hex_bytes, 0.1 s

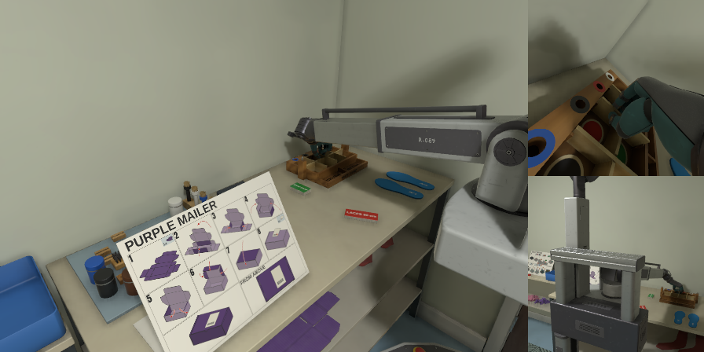R 236 627 1390, 14 98 14, 62 -20 76, 0, tips 18 45 117, 22 60 122, 4 58 121, -9 31 79, -18 32 71. Base. Camera 675, -1 46 89, 100 2 0

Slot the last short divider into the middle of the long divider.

7FF7F9812800800800FFF800800800800800800800800800800800800800800800800800800
